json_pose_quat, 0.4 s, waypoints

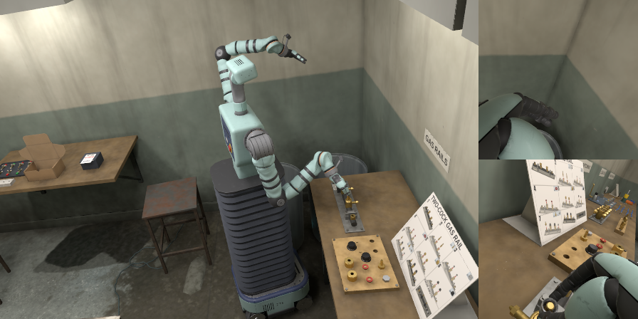R 390 -327 105, 42 -5 -90, -11 -99 0, 7, tips 13 26 104, 13 52 105, 6 38 53. L 426 238 597, 65 -54 -53, -41 -84 36, 81, tips 13 10 103, 18 -89 104, 3 -89 105. Base. Camera -292 -1665 1287, 12 84 -53, 96 -24 -16
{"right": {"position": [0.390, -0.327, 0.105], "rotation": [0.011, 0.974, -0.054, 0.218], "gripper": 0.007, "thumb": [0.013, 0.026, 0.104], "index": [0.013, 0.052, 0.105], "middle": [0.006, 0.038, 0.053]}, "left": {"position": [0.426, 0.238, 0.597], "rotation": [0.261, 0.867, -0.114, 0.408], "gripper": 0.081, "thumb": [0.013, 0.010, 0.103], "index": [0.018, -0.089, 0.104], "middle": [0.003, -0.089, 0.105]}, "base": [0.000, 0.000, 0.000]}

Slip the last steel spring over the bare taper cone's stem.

{"right": {"position": [0.390, -0.328, 0.082], "rotation": [0.011, 0.975, -0.054, 0.218], "gripper": 0.000, "thumb": [0.013, 0.033, 0.102], "index": [0.014, 0.044, 0.103]}}
